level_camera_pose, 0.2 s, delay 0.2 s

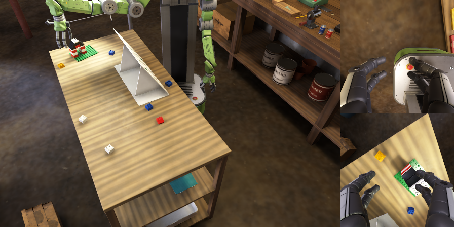R -687 921 1503, -5 100 -3, 1 3 100, 89, tips 19 -56 147, 18 49 147, -18 51 147, -18 -51 147. L 273 1423 1583, 0 100 0, -100 0 -5, 49, tips 18 33 146, 18 -33 146, -18 -33 146, -18 33 146. Base. Camera 1865, -1 73 68, 100 2 0
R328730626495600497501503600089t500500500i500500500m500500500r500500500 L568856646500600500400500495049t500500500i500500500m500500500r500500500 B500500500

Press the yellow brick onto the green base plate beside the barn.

R321735614490599495442498582060t500513500i500481500m500481500r500519500 L568856646500600500400500495050i500499500m500499500r500501500
